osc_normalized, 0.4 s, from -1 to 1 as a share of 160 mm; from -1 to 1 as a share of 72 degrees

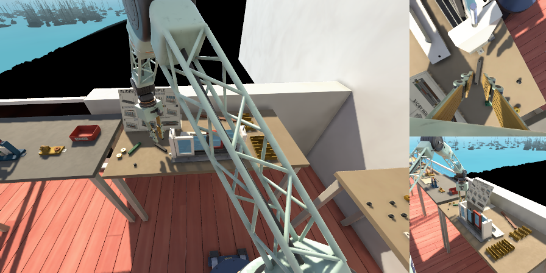R 786 451 107, -1 -1 -100, -76 65 0, 32. Base. Camera 62 205 782, 72 -5 -69, -7 -100 0

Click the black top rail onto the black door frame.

[-0.001, 0.020, -0.271, -0.002, 0.000, -0.008, 0.64, 0.000, 0.000, 0.000]
